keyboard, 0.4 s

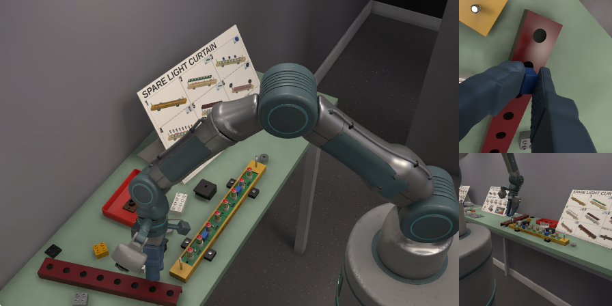R -181 1194 776, -4 96 -27, -15 -28 -95, 13. Base. Camera 1276, 0 71 70, 100 0 0

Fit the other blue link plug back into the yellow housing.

> d39 r3 w51 k1 q16 x13
